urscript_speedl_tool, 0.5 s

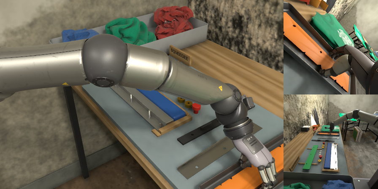R 253 545 450, 8 100 3, 56 -2 -83, 56, tips 13 4 104, 17 74 106, 3 71 105, -11 75 103. Base. Camera 582, -2 57 82, 100 3 0

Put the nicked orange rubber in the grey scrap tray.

speedl(in_tool([0.000, 0.000, 0.000, 0.00, 0.00, 0.00]), a=5)
rq_move(62)
set_thumb([0.000, 0.002, 0.000])
set_index([0.000, 0.000, 0.000])
set_middle([0.000, 0.006, 0.000])
set_ring([0.000, 0.000, 0.000])
set_base([0.000, 0.000, 0.000])
